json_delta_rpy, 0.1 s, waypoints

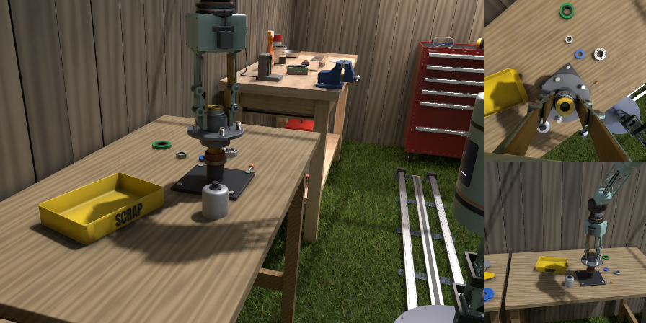R 769 258 176, 0 0 -100, -72 -69 0, 55. Base. Camera 423 1234 460, 25 -90 -36, -96 -28 3

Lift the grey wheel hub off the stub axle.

{"arm": {"position": {"x": 0.0, "y": 0.0, "z": 100.0}, "rotation": {"roll": 0.1, "pitch": -0.4, "yaw": 0.3}, "grip": 0.26}, "base": {"forward": 0.0, "left": -0.5, "turn_left": 0.0}}
